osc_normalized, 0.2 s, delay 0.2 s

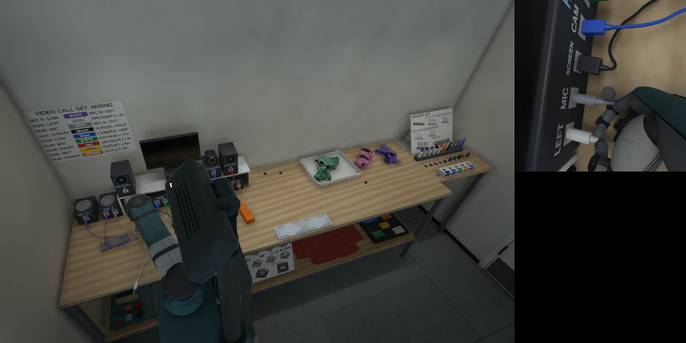R 292 -707 33, 61 -69 -39, -53 2 -85, 0, tips 15 38 104, 22 53 109, 7 45 62. Base. Camera 6 494 1282, -27 -70 -66, -94 34 3

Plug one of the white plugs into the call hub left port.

[0.000, 0.000, 0.000, 0.000, 0.000, 0.000, 1.00, 0.000, 0.000, 0.000, 0.000, 0.000, 0.000, 0.000, 0.000, 0.000, 0.000, 0.000, -0.002]
